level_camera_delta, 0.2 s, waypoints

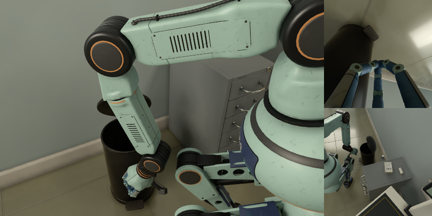R -110 791 556, -37 90 21, -80 -20 -57, 0, tips 0 -5 145, 4 4 146, -6 3 147. Camera 1005, 0 61 79, 100 0 0

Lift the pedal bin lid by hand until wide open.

R500449495506504508501t500506496i489493493m512493492
